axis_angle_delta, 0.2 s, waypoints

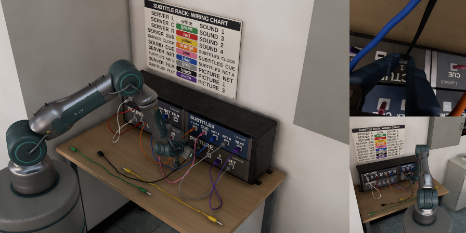R 643 -354 68, 83 -12 -55, 22 97 12, 20. Base. Camera -738 -980 1170, 76 40 -52, 46 -89 -1

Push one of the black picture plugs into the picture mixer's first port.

position: 0.5 -0.1 0.0; rotation: -0.22 -0.89 0.39 0.4; gripper: 1.2
base: 0.0 0.0 0.0
